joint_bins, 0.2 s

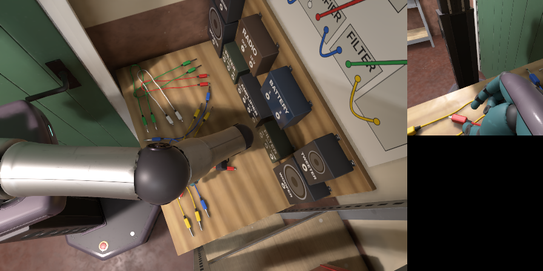R joints 25 85 29 63 146 -94 65, 426 -119 57, -42 -49 -76, -76 65 0, 12, tips 15 28 124, 15 66 125, 6 44 74, -10 40 66, -21 39 60. Torso joints 839. Base. Camera 404 -233 892, 15 27 -95, 92 -38 4

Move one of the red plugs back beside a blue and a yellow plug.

132 132 125 132 125 135 127 33 128 128 128 128 128 128 128 128 128 128 128 128 128 128 128 128 128 128 128
